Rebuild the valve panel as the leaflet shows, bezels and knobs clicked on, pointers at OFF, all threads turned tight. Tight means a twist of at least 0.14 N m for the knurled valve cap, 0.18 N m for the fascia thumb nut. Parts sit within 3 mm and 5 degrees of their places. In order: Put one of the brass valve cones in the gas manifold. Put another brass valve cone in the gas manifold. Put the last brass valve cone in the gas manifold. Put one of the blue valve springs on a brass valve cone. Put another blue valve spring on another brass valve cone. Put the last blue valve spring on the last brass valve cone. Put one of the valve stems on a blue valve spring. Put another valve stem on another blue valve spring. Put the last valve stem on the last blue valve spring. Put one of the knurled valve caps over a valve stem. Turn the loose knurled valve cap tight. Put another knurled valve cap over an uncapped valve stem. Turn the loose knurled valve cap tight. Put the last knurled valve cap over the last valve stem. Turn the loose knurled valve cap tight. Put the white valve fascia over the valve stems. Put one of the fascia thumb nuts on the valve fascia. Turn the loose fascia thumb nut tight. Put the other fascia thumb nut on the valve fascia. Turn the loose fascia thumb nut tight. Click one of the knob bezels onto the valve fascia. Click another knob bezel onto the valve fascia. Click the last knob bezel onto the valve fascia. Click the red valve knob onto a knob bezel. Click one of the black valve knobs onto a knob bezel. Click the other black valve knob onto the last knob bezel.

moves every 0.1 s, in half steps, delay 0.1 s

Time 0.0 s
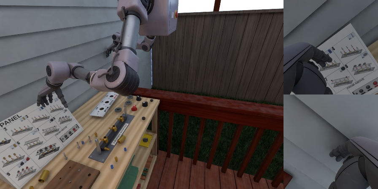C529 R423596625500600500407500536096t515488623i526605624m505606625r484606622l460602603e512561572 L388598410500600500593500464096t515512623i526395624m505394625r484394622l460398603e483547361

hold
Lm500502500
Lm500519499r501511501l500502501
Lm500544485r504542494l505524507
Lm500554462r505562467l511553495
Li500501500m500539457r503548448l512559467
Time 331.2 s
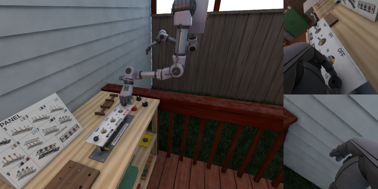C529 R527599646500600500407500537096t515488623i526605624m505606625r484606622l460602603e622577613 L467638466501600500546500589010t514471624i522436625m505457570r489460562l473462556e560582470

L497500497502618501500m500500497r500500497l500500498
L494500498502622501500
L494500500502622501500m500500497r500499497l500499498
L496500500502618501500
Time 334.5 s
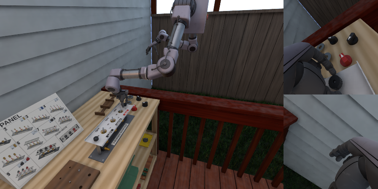C529 R527599646500600500407500537096t515488623i526605624m505606625r484606622l460602603e622577613 L465639467501600499499499400019t515477625i523430626m505456571r489459564l473462557e536564435

L502498496501382503500l500500502
L502498496501388503500m500500501r500500501
L501500498501394503500m500500501
L503500499501394503500
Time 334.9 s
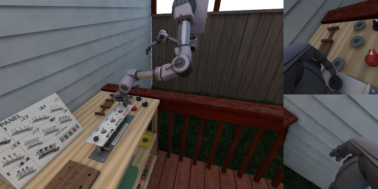C529 R527599646500600500407500537096t515488623i526605624m505606625r484606622l460602603e622577613 L465638466502600499571498430018t515477625i523430626m505457574r489460566l473462559e554563429

L503500499500396504500
L503500499498390504500
L503500499497388503500
L503500499497384501500
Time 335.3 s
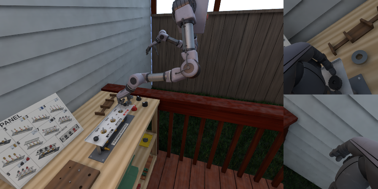C529 R527599646500600500407500537096t515488623i526605624m505606625r484606622l460602603e622577613 L466638466501600501600499497018t515477625i523430626m505457574r489460566l473462559e566572443

L503500499497378501500
L504500502497380501500
L503500503496380500500
L503498503496380498500
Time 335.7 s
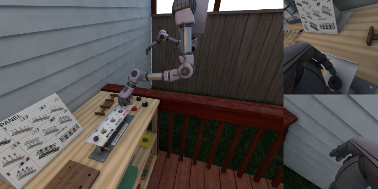C529 R527599646500600500407500537096t515488623i526605624m505606625r484606622l460602603e622577613 L466639466500600502576499566018t515477625i523430626m505457574r489460566l473462559e566580460

L501498503496386498500
L501498503496426498500
L502498501496468498500
hold
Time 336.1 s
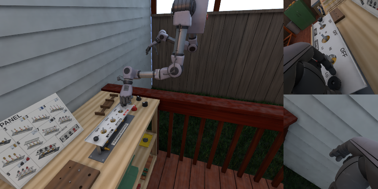C529 R527599646500600500407500537096t515488623i526605624m505606625r484606622l460602603e622577613 L467638466500600500521500598018t515477625i523430626m505457574r489460566l473462559e553583475

hold
L499500502500502500500t500497500i500503500
Lt500494500i499506500
L500500500500502500500t500494500i499506500
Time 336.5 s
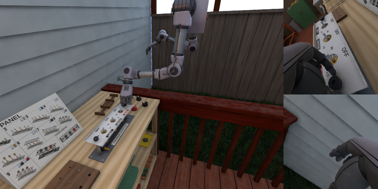C529 R527599646500600500407500537096t515488623i526605624m505606625r484606622l460602603e622577613 L467638466500600500521500598014t515474625i522433626m505457574r489460566l473462559e553583475

L500500500500504500500t500494500i499507500
L500500500500508500500t500498499i500503499
L501500498500512500500t501494498i500507498m500500499r500500499l500500499
L499500497500522500500t501489497i499511496m500500497r500500497l500500497
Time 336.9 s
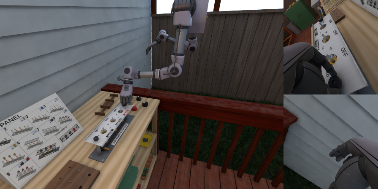C529 R527599646500600500407500537096t515488623i526605624m505606625r484606622l460602603e622577613 L467638466500600500526500596011t515472625i522436626m505457574r489460566l473462559e554583475

L498500499500536500500t501487497i499512496
L498500499500568500500m500500497r500500497l500500498
L497500497500600500500m500500497r500500497l500500498
L497500497500614500500i499512496m500500497l500500498
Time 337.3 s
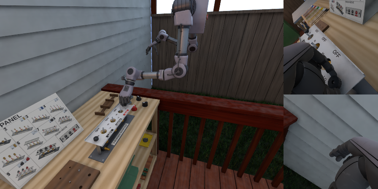C529 R527599646500600500407500537096t515488623i526605624m505606625r484606622l460602603e622577613 L466638466501600500565500576010t514471625i522437626m505457570r489460562l473462556e562582467

L496500498502618501500m500500497r500500497l500500498
L496500500502618501500
L496500500502618501500m500500497r500499497l500499498
L495500502502616501500
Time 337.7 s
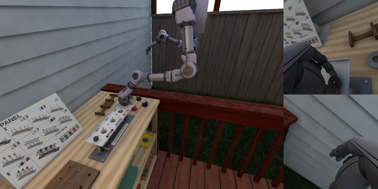C529 R527599646500600500407500537096t515488623i526605624m505606625r484606622l460602603e622577613 L466639466501600499600499503010t514472625i522437625m505457566r488459558l473462554e567574446

L495500502503612499500m500500497r500499498l500499498
L497500503503606499500
L497500503503604499500
L497500503503606499500i499511497m500499499r500498499l500499499
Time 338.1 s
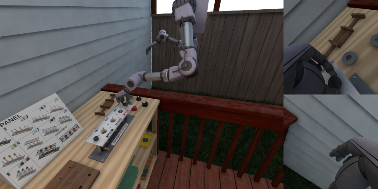C529 R527599646500600500407500537096t515488623i526605624m505606625r484606622l460602603e622577613 L465639466500600498574499433010t514472625i522437625m505457564r488459556l472461552e556564430

L498500504503610497500
L498498506503612497500
L498498506503620497500
L500500506503620499500
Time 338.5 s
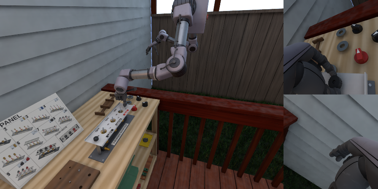C529 R527599646500600500407500537096t515488623i526605624m505606625r484606622l460602603e622577613 L465639467500600499506499400010t515472625i522437626m505456563r488457555l472460551e539563433

L501498507501622498500
L502500505499620497500
L502500505500620496500
L502498505500600496500
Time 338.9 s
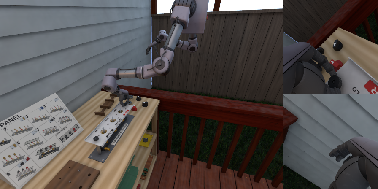C529 R527599646500600500407500537096t515488623i526605624m505606625r484606622l460602603e622577613 L466639467499600500429499430010t515471625i522437626m505456563r488457555l472460551e522568453

L502498505499554497500
hold
hold
L500498504499500497500
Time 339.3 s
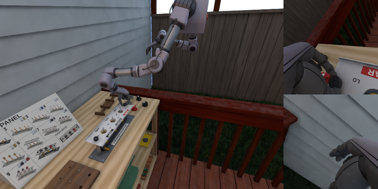C529 R527599646500600500407500537096t515488623i526605624m505606625r484606622l460602603e622577613 L466639468499600500414500448010t515472625i522437626m505456563r488457555l472460551e519569459

hold
hold
L499500502t500493498i499506498
L499500502500498500500t500499500i500501500
Lt500501500i500499500
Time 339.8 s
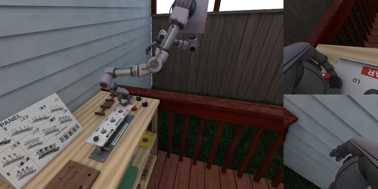C529 R527599646500600500407500537096t515488623i526605624m505606625r484606622l460602603e622577613 L466639468500600500414500449011t515472625i522437626m505456563r488457555l472460551e519569459

L499500502500494500500
L499500502500484500500t500501500i500499500
L500500500500466500500i500499500
L499500497500434500500t500504500i500496500
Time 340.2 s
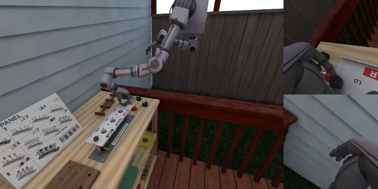C529 R527599646500600500407500537096t515488623i526605624m505606625r484606622l460602603e622577613 L466639468500600500421500439014t515474625i522435626m505456563r488457555l472460551e520569457

L498500495500402500500i500495500m500501505r500502504l500501504
L498500495500386500500m500500506r500501505l501502505
L499500497502382501500t500500499m500500506r500501505l501502506
L499500497502382501500m500500506r500501505l500501504
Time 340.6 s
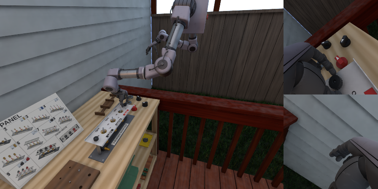C529 R527599646500600500407500537096t515488623i526605624m505606625r484606622l460602603e622577613 L465639467500600499483499401019t515477625i523430626m505456569r488458560l473462556e533565438

L500500496502384501500m500500505r500501505l500500503
L502500496501386503500r500501504
L503500497501390503500l500500501
L503500499501394503500m500500501
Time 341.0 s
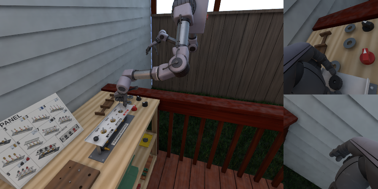C529 R527599646500600500407500537096t515488623i526605624m505606625r484606622l460602603e622577613 L465639466501600499558498418019t515477624i523430626m505456574r489459565l473462559e550562428

L501498498501394503500
L503500499498396504500
L503500499498394504500
L503500499498390504500
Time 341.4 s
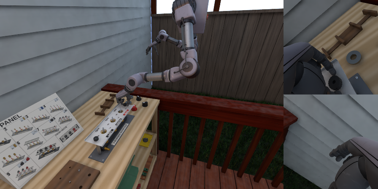C529 R527599646500600500407500537096t515488623i526605624m505606625r484606622l460602603e622577613 L466639466501600500598499479019t515477624i523430626m505456574r489460566l473462559e565570439

L503500499497384501500
L504500500497384501500
L504500502497380501500
L504500502497382501500
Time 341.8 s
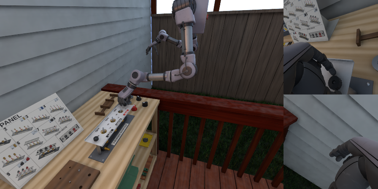C529 R527599646500600500407500537096t515488623i526605624m505606625r484606622l460602603e622577613 L466639466500600501588499548019t515477624i523430626m505456574r489460566l473462559e567578454

L501500503496382498500
L503500503496382498500
L503498503496382498500
L503498503496404498500
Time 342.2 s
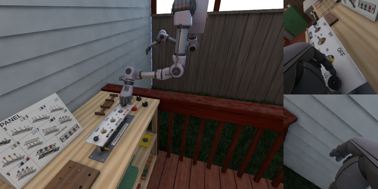C529 R527599646500600500407500537096t515488623i526605624m505606625r484606622l460602603e622577613 L467639466500600501524499597019t515477624i523430626m505456574r489460566l473462559e556583473

L501498503498448499500
L502498501499482497500
L503500499
hold
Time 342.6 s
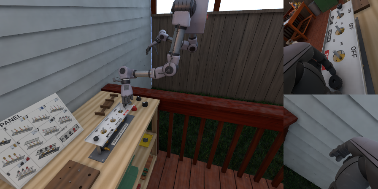C529 R527599646500600500407500537096t515488623i526605624m505606625r484606622l460602603e622577613 L467638466500600500491500600019t515477624i523430626m505456574r489460566l473462559e545582479

Lt500498500i500505499
Lt500496500i499507499
L500500500500502500500
Lt500497500i500504500
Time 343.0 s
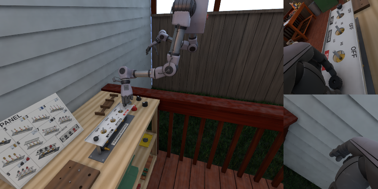C529 R527599646500600500407500537096t515488623i526605624m505606625r484606622l460602603e622577613 L467638466500600500491500600014t515474624i522435625m505456574r489460566l473462559e545582479

L500500500500504500500t500497500i500499500
L500500500500508500500t500496499i499505498
L500500500500516500500t501481494i498520492m500500497r500500498l500500498
L500500500500528500500t503468487i497533484r500500497
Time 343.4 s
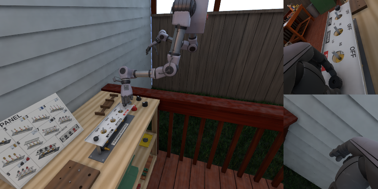C529 R527599646500600500407500537096t515488623i526605624m505606625r484606622l460602603e622577613 L467638466500600500497500600010t515471624i522437625m505456574r489460565l473462559e547582478

L498500499500550500500t505464483i497536480m500500497r500500497l500500497
L499500497500580500500m500500497r500500497
L499500497502604501500t508465484m500500497r500500497l500500498
L500500496502614501500t509465484m500500497r500500497l500500498
